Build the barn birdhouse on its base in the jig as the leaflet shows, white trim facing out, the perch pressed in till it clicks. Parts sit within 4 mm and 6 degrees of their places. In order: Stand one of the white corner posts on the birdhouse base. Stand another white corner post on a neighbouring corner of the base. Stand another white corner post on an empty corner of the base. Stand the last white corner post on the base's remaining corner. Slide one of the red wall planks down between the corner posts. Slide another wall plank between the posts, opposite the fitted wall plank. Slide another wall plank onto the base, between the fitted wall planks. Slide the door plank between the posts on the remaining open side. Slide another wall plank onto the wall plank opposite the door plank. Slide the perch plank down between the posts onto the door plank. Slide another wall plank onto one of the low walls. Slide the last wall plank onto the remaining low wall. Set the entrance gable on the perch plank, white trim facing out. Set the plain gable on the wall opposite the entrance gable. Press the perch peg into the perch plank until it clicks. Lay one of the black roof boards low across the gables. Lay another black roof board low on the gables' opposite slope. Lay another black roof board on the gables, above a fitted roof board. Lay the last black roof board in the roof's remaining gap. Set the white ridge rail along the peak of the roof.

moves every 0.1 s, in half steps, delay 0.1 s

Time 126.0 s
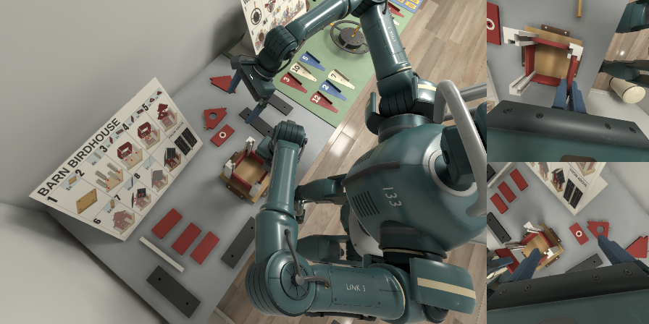C567 R513652356463591480455501589109e593595411 L537672313501600499580499440007e523600242

L500554498
L500554500
L500554500
L500554500
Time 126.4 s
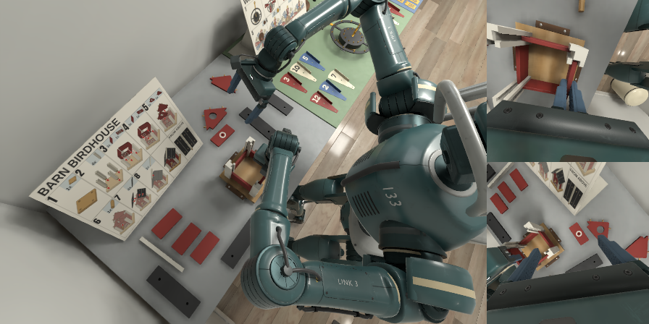C567 R513652356463591480455501589109e593595411 L537683312501600499580499440007e522605243

L500546500
L500538500
L500526500
L500512500
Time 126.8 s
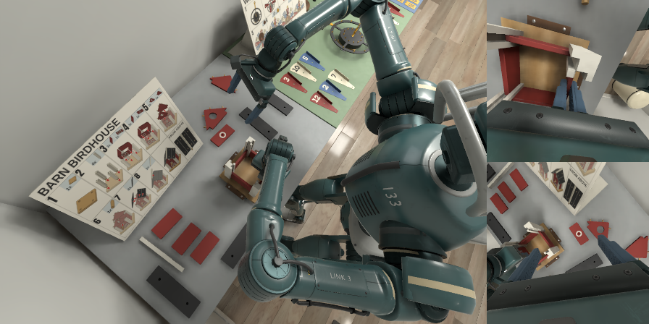C567 R513652356463591480455501589109e593595411 L537694312501600499580499440007e521611245

L500504500
L500502500
L500502500
hold
hold
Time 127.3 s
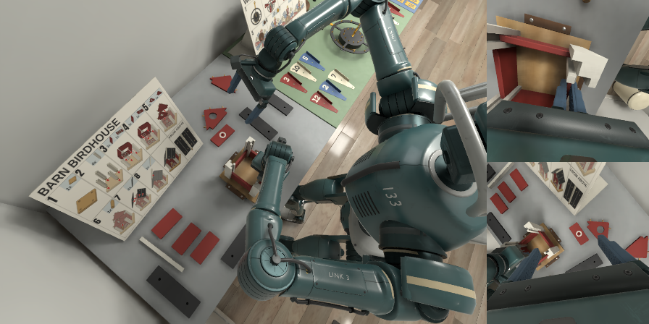C567 R513652356463591480455501589109e593595411 L537695312501600500580499440007e521612245

L500502500500500502513
hold
L500500500
hold
